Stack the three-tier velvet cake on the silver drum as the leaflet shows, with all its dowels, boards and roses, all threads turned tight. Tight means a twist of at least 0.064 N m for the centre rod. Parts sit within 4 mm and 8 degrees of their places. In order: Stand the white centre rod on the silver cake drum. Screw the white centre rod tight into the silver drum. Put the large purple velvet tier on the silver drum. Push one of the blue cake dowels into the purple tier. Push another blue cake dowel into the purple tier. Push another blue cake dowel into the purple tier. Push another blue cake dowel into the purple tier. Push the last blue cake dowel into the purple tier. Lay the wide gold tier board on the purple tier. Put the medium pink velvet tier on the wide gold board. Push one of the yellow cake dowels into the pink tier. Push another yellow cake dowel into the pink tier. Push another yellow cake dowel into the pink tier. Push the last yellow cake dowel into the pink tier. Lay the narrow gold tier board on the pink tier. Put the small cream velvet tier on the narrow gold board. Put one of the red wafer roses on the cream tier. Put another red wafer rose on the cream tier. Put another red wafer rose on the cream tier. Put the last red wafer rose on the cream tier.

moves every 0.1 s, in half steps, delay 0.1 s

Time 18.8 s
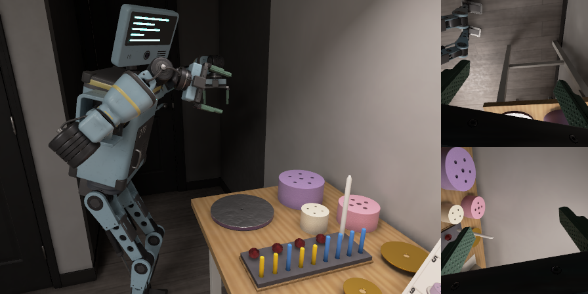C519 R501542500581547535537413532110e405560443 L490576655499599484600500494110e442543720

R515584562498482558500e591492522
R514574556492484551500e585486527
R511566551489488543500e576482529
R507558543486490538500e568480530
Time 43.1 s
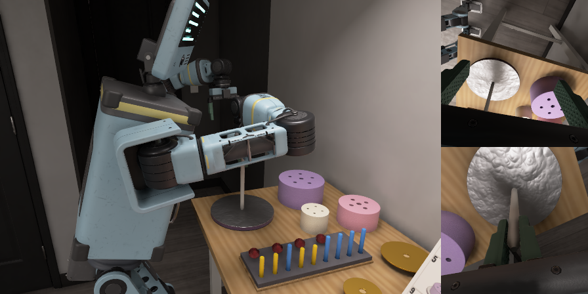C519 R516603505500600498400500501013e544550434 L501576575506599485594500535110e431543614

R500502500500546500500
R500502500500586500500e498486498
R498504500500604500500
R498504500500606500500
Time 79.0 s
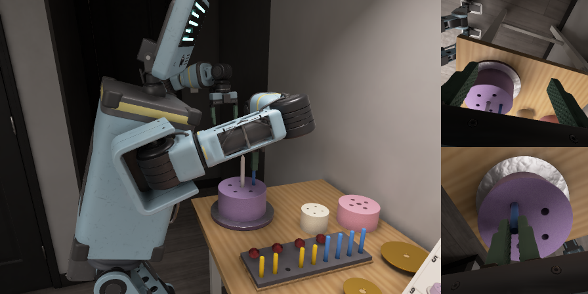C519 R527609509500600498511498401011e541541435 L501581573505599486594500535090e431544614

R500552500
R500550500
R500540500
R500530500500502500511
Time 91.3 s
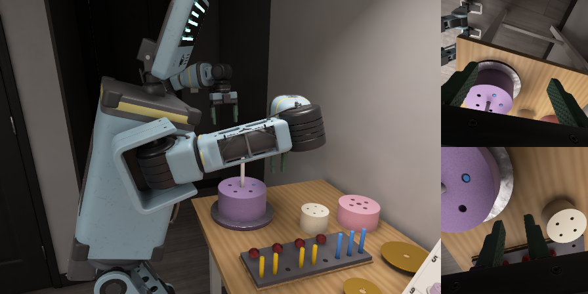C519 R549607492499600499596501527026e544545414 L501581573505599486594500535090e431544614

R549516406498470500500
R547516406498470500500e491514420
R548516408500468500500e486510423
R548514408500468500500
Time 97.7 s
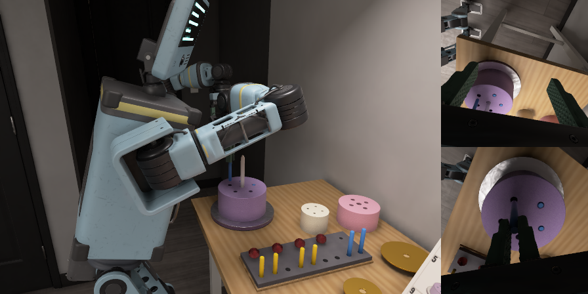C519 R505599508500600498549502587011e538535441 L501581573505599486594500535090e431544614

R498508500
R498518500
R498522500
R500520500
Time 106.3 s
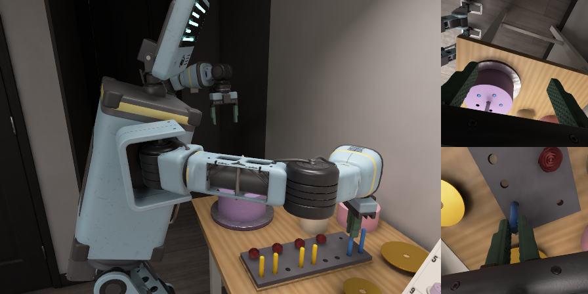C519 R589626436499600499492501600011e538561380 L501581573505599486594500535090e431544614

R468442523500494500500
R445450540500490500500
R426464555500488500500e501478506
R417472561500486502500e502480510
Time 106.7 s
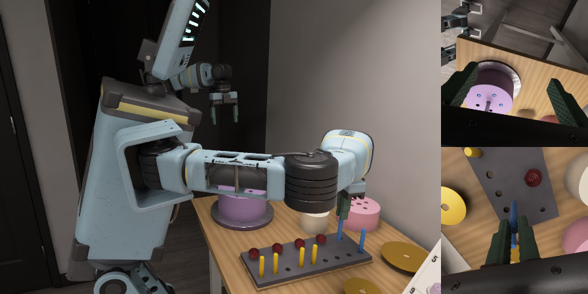C519 R575614446499600499484501599011e538556380 L501581573505599486594500535090e431544614

R417472561500486502500e506482517
R417472561500486500500
R417474563500486500500
R419472562500486502500
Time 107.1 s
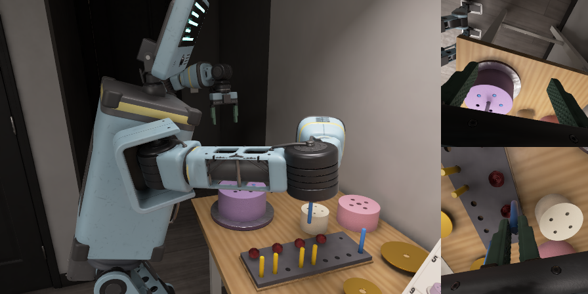C519 R559609458500600499475501597011e540552385 L501581573505599486594500535090e431544614

R417472561500486502500e513480542
R417472561500486500500e512474548
R417474561500486500500e512474557
R417472563500484502500e511476563
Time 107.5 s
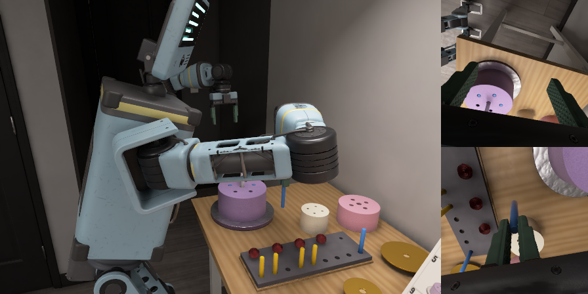C519 R541603471500600498465502594011e542547396 L501581573505599486594500535090e431544614

R417472561500484502500e508476568
R417472561500486502500e504474577
R417472561500486502500e500472578
R421474560500486500500
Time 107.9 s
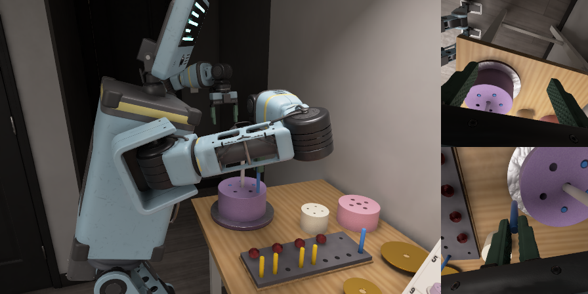C519 R523596485499600498454502589011e544541412 L501581573505599486594500535090e431544614

R426476557500488500500
R440496544500490502500
R459514529
R481526514502496500500
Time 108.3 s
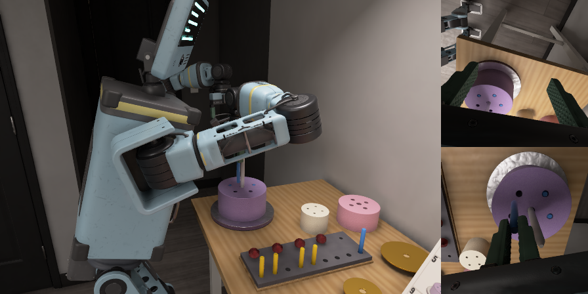C519 R510595495500600498448502585011e542539426 L501581573505599486594500535090e431544614

R495530503
R500520500
hold
R500500500
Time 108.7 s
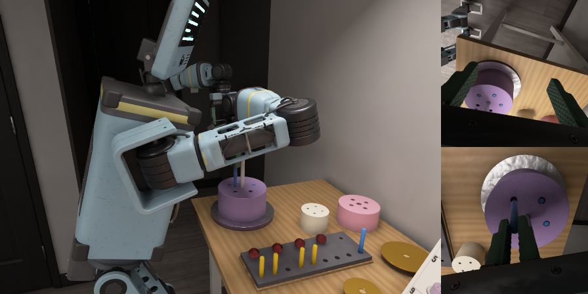C519 R509599495500600499447501585011e543541427 L501581573505599486594500535090e431544614

hold
R500502498
R500510498e500500500
R500518498e500504502
R500520498e502506500
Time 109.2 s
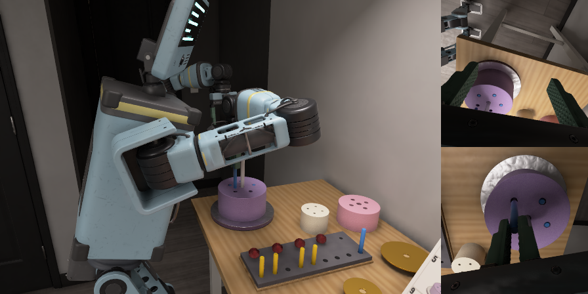C519 R509601495500600498447501585011e543542427 L501581573505599486594500535090e431544614

R500520500
R500520500
R500518500
R500510500
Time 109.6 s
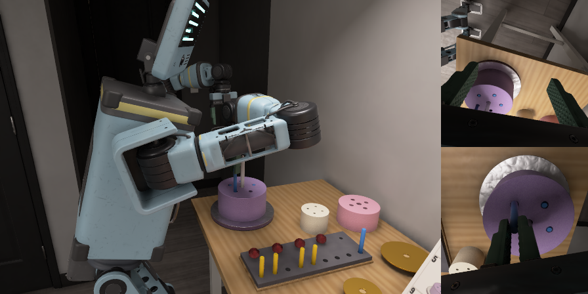C519 R509606495500600499447501585011e544544428 L501581573505599486594500535090e431544614

hold
hold
R502510502
R504524501
R502538502
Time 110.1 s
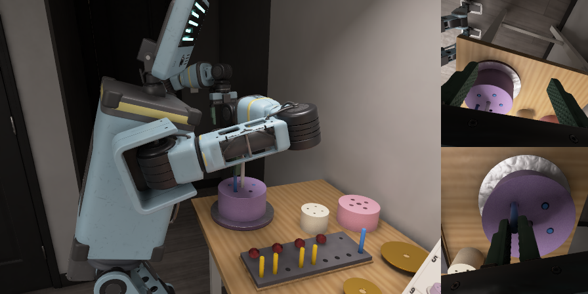C519 R509608495500600499447501585011e544546428 L501581573505599486594500535090e431544614

R502548500
R500552500
R500550500
R500540500
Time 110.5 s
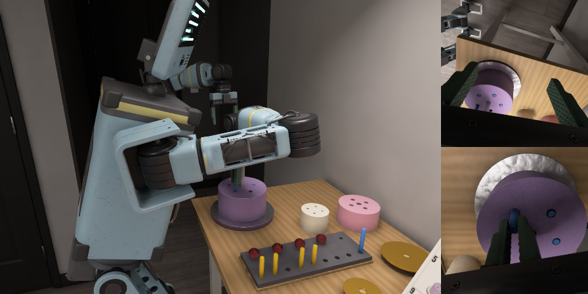C519 R509619495500600498447501585011e545552429 L501581573505599486594500535090e431544614

R500528500500500500511e501510504
R500516500
hold
hold
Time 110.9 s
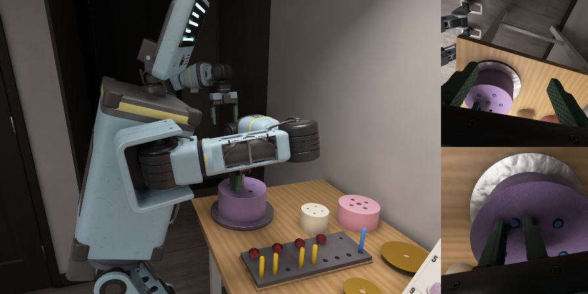C519 R509623495500600498447502585022e545554430 L501581573505599486594500535090e431544614

hold
hold
hold
hold
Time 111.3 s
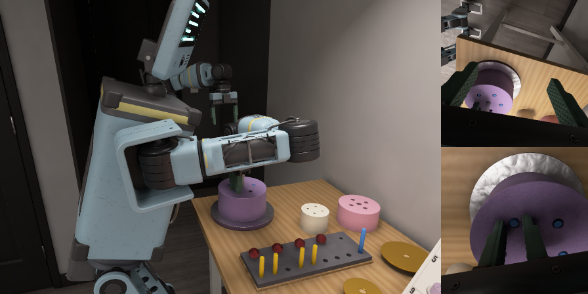C519 R509623495500600498447502585022e545554430 L501581573505599486594500535090e431544614

hold
hold
R502484498
R504468491500500500504
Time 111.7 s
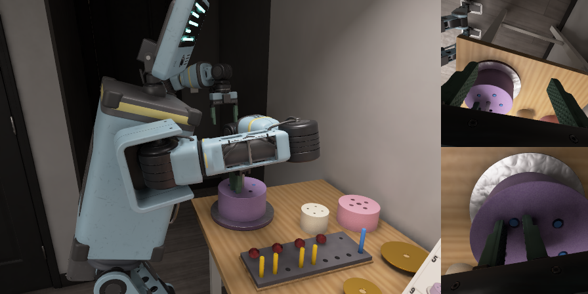C519 R509623495500600498447502585022e545553429 L501581573505599486594500535090e431544614

R515468464
R527478435500502500500
R539486416e501490400
R549494412e495496391
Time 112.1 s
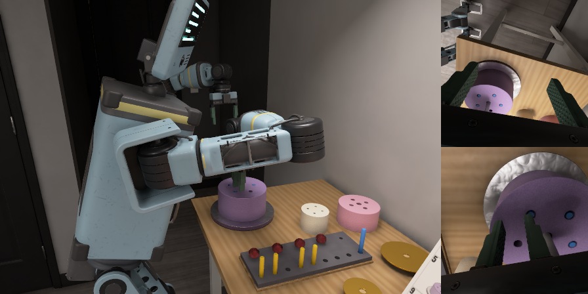C519 R515617482500600499448501585026e545550414 L501581573505599486594500535090e431544614

R561498420498502500500e490504394
R573500429498502500500e483508403
R586500443500502500500e481506420
R594500453
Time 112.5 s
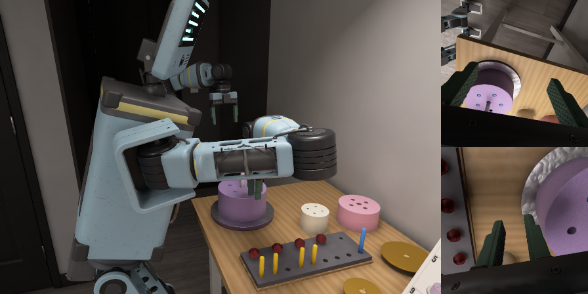C519 R530616467499600499449501586026e542551392 L501581573505599486594500535090e431544614

R596500459498502500500
R596498461
R596500461500502498500
R596500461
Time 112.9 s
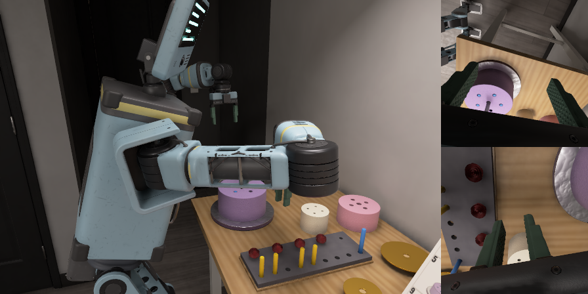C519 R549616459498600498450500586026e539554383 L501581573505599486594500535090e431544614

R596500461500502498500e493498485
R594500462
R596500461500502500500
R594502462500502500500
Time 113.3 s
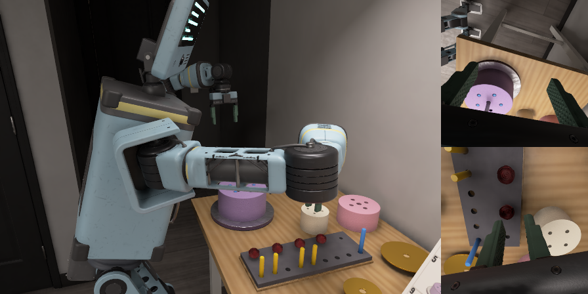C519 R570616450498600499451500587026e539555382 L501581573505599486594500535090e431543614

R596500463500502498500
R594502463500502498500
R583508466
R570516473500502498500
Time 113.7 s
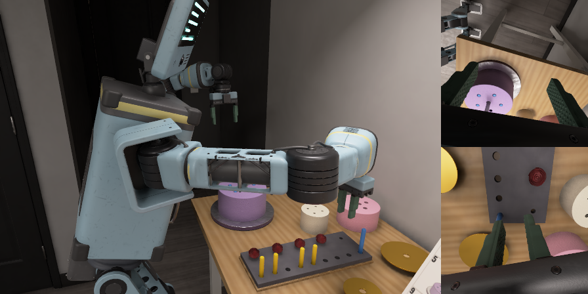C519 R591617442498600499452500588026e541557386 L501581573505599486594500535090e431543614

R542526485e509508521
R515530495e504506509
R502518502
hold
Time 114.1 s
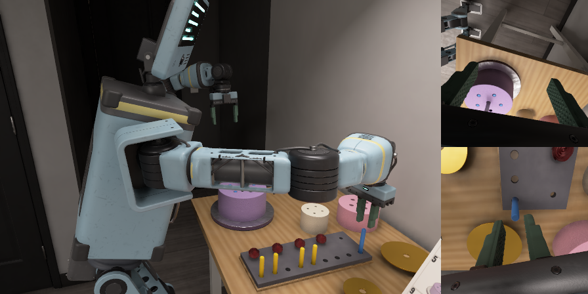C519 R598622439498600499453500588026e542559389 L501581573505599486594500535090e431543614

hold
hold
R500514500
R500528502
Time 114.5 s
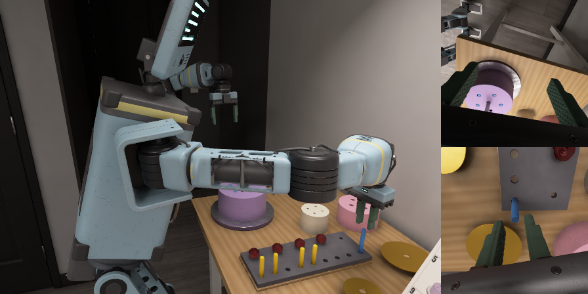C519 R598623439499600499453500588026e542559389 L501581573505599486594500535090e431543614

R500534502
R500528500
R500516500
hold
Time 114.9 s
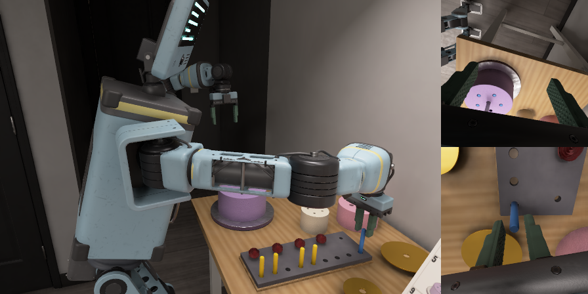C519 R598629439499600499453500588026e542562390 L501581573505599486594500535090e431543614

R500500500
R500500500500500500495
hold
hold
R500500500500500500495
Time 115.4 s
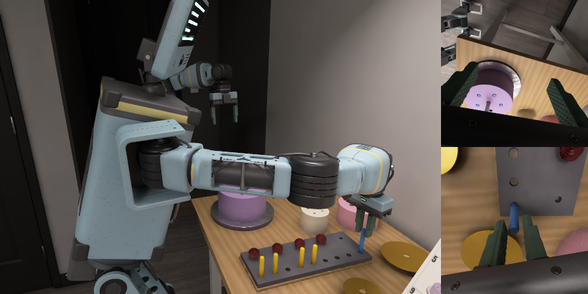C519 R598629439499600499453500588021e542562390 L501581573505599486594500535090e431543614

hold
R500500500500500500495
hold
R500500500500500500497
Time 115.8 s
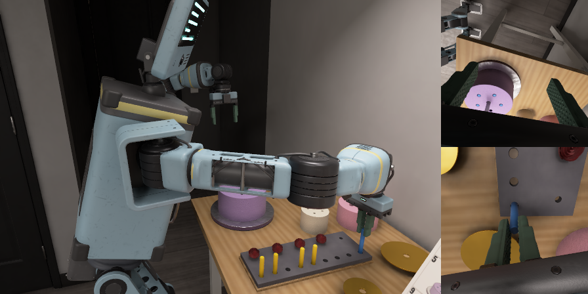C519 R598629439499600499453500588011e542562390 L501581573505599486594500535090e431543614

hold
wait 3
R500484500500500500497
R498466500
R490448508500494500500
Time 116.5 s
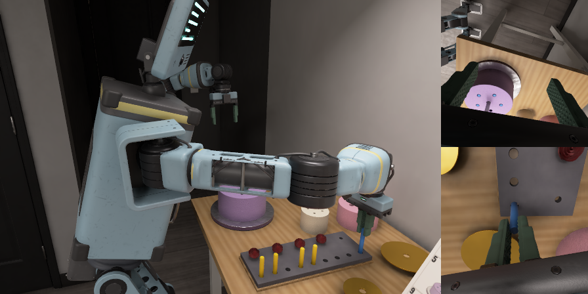C519 R598627439499600499453500588011e542560389 L501581573505599486594500535090e431543614

R473442518500488500500
R451450537500478500500e496470491
R429464552500470502500e497474495
R421472560500466502500e498482500
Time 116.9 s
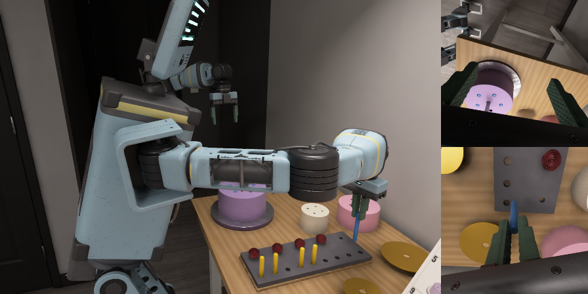C519 R590616445499600499442500581011e541555387 L501581573505599486594500535090e431544614

R421470560500466500500
R420474558498466500500
R420474558500466502500
R421472560500466502500e505480523
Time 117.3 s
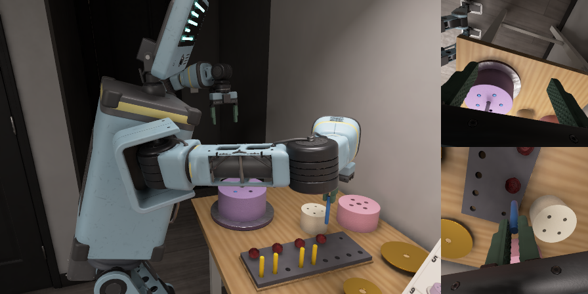C519 R571609460499600499421500561011e541552390 L501581573505599486594500535090e431544614

R419472560500466500500
R421472560500466500500
R420472558500466502500
R420472558500466502500e506478548
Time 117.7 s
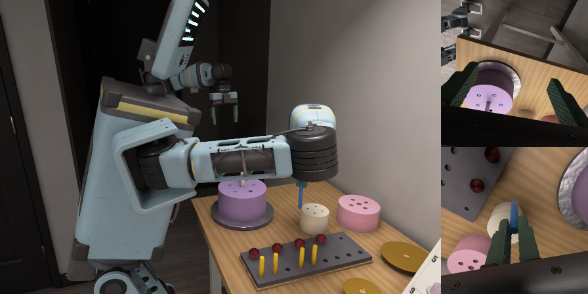C519 R555604471500600498409500541011e543548398 L501581573505599486594500535090e431544614

R423472559500466502500e505474552
R421472560500464502500
R420472558500466500500
R424472557500468500500
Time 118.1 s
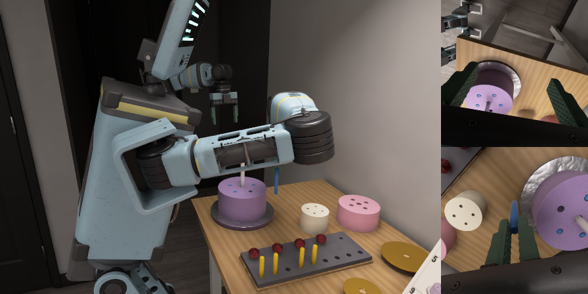C519 R538597484499600498401500515011e544543410 L501581573505599486594500535090e431544614

R427478552500470502500e496480560
R445496540500476500500
R465516526500484500500
R482528512500492502500
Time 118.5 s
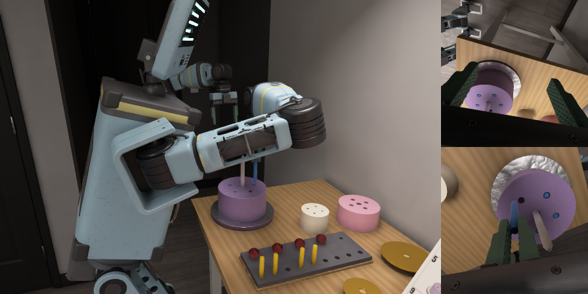C519 R524595494500600498400500494011e543541422 L501581573505599486594500535090e431544614

R497530503
R500518500
R500506500
hold
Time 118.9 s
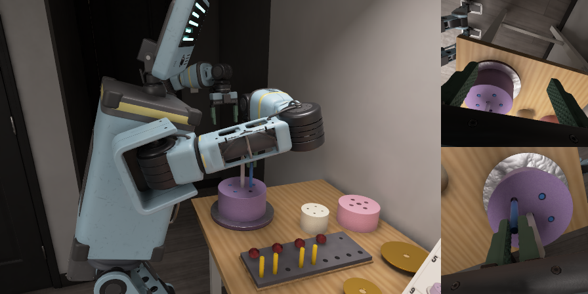C519 R523599495499600498400499492011e544543422 L501581573505599486594500535090e431544614

hold
R502510500
R502518500
R500522500
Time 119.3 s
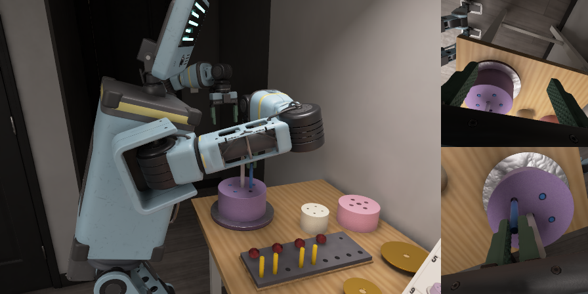C519 R523601495499600498400499492011e544544422 L501581573505599486594500535090e431544614

R500522500
R500520500
R500516500
hold
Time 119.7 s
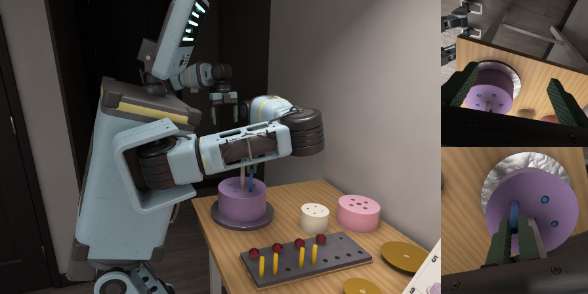C519 R523606495499600498400499492011e545547423 L501581573505599486594500535090e431544614

R500502500
hold
hold
R500512500
R500526500e500506502
